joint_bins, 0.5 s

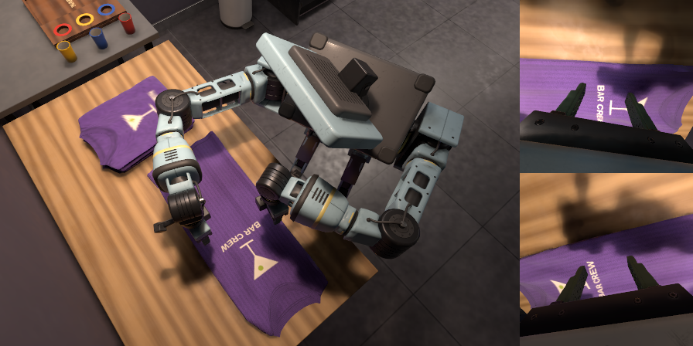R joints 133 38 -90 84 -82 96 -107, 587 -229 121, 0 2 -100, -44 -90 -1, 70. L joints 134 2 -87 92 -79 93 55, 429 -74 123, 0 1 -100, 58 81 1, 69. Torso joints 313. Base. Camera 760 54 1114, -38 -20 -90, -48 88 1

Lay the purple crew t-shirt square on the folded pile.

120 129 126 132 123 120 130 163 124 97 121 113 123 118 173 161 128 128 128 128
